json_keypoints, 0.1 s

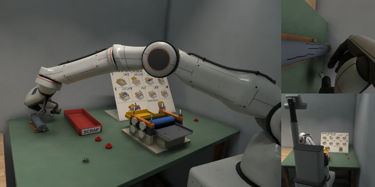R 777 548 34, 59 -42 -69, 57 82 -2, 12, tips 24 43 155, 25 90 156, 9 61 105, -14 57 94, -31 56 85. Base. Camera -150 534 335, 87 -45 -20, -44 -89 8
{"arm": {"points": [706.8, 598.8, 117.4, 767.9, 534.8, 34.8, 786.1, 560.9, 34.1], "thumb": [24.4, 42.8, 154.6], "index": [24.6, 90.5, 156.2], "middle": [9.0, 61.4, 105.4], "ring": [-14.2, 57.1, 93.6], "little": [-30.6, 55.7, 85.0]}, "base": [0.0, 0.0, 0.000]}

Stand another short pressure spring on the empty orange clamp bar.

{"arm": {"points": [709.1, 600.2, 115.7, 772.4, 537.9, 33.4, 790.2, 564.2, 33.3], "thumb": [24.4, 42.8, 154.7], "index": [24.2, 90.5, 156.1], "middle": [8.9, 61.4, 105.5], "little": [-30.3, 55.7, 85.1]}, "base": [-0.1, 0.1, 0.000]}
